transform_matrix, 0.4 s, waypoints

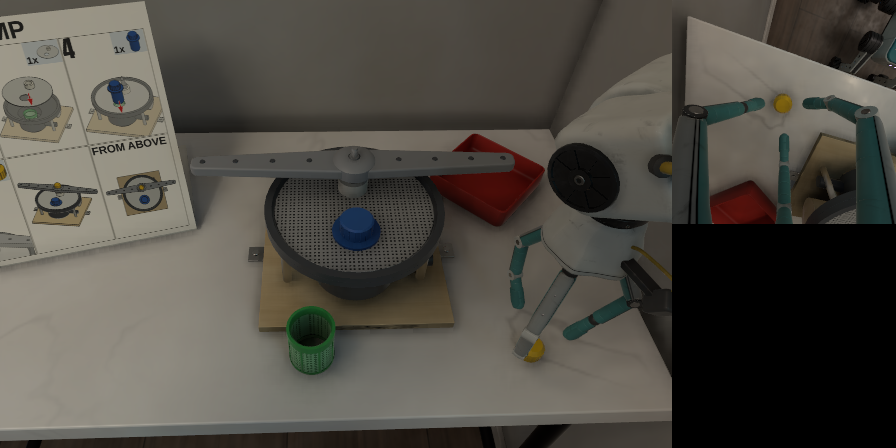R 354 -500 50, 0 0 -100, 19 98 0, 58, tips 0 -36 199, 30 18 199, -30 18 199. Base. Camera 65 -258 560, 66 -3 -75, -2 -100 1
matrix: -0.981 0.195 0.002 0.354 0.195 0.981 0.000 -0.500 -0.002 0.000 -1.000 0.050; gripper: 0.058; thumb: 0.000 -0.036 0.199; index: 0.030 0.018 0.199; middle: -0.030 0.018 0.199
base: 0.000 0.000 0.000

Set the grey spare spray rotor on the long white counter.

matrix: -0.872 0.490 -0.001 0.399 0.490 0.872 -0.002 -0.453 0.000 -0.002 -1.000 0.139; gripper: 0.084; thumb: 0.000 -0.048 0.199; index: 0.042 0.024 0.199; middle: -0.042 0.024 0.199
